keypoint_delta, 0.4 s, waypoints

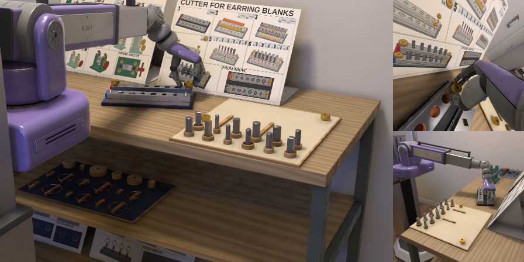R -18 572 1845, 2 100 -1, 98 -2 20, 31, tips 15 24 122, 24 70 123, 6 70 123, -9 30 75, -18 31 65. Base. Camera 626, 0 37 93, 100 -1 0

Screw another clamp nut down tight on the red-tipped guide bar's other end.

R502500495524500479470499539t500500500i499500500m500500500r500501503l500501506
